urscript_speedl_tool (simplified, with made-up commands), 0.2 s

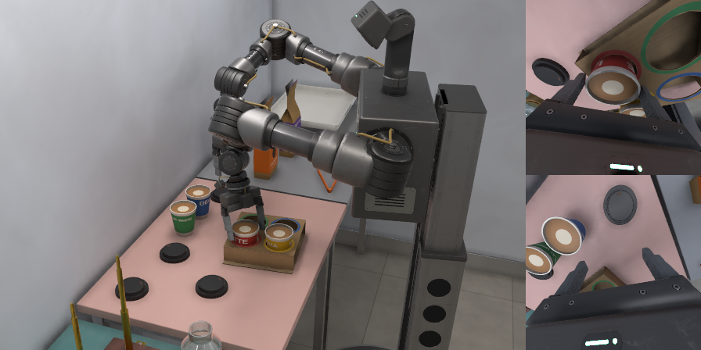R -99 900 1744, 1 100 1, 66 -1 75, 98. L -42 975 1483, 17 95 -27, 85 0 53, 94. Base. Camera 1058, 0 47 88, 100 -1 0

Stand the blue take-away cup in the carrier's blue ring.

right: speedl(in_tool([0.050, -0.112, 0.036, 0.04, 0.00, 0.31]), a=5)
right: rq_move(28)
left: speedl(in_tool([-0.054, -0.006, -0.149, 0.00, 0.00, 0.00]), a=5)
left: rq_move(38)
set_base([0.000, 0.000, 0.00])
